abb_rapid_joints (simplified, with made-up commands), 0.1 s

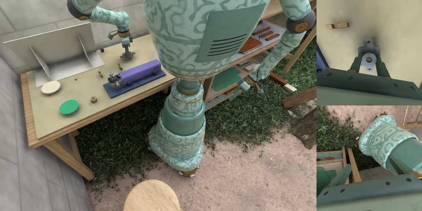R joints -31 40 -36 60 -53 27 -117, -23 -343 644, 11 44 -89, -53 78 32, 110. L joints 55 37 -91 81 82 -73 -25, 426 231 820, 1 0 -100, 99 -12 1, 38. Torso joints 455. Base. Camera -528 354 1408, 60 -21 -77, -34 -94 -1
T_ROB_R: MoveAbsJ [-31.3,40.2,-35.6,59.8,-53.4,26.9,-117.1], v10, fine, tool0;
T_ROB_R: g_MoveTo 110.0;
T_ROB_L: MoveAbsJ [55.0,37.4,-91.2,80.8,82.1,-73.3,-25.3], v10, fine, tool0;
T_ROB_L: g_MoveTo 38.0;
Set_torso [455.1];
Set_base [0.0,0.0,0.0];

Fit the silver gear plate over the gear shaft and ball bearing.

T_ROB_L: MoveAbsJ [56.0,43.0,-91.1,90.1,82.9,-76.6,-14.3], v400, fine, tool0;
T_ROB_L: g_MoveTo 28.3;
Set_base [0.0,-0.1,0.0];
